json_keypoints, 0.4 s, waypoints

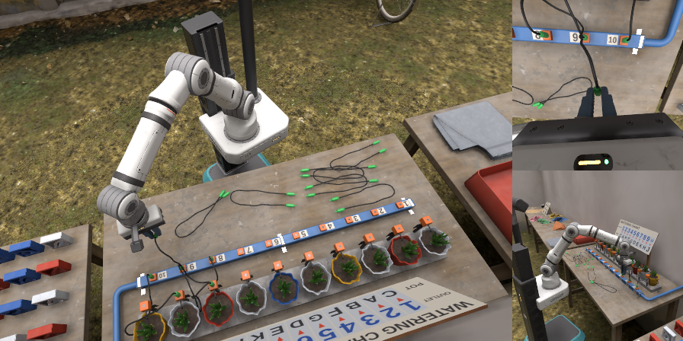R 384 -499 175, 1 1 -100, -17 -99 -1, 12. Base. Camera 802 -364 969, -45 26 -85, 56 83 -5
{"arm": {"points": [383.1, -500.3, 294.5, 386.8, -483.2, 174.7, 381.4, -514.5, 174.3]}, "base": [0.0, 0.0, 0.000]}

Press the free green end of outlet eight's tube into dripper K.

{"arm": {"points": [410.3, -551.6, 296.3, 463.5, -554.5, 188.3, 458.6, -573.9, 188.2]}, "base": [0.2, 0.0, 0.000]}
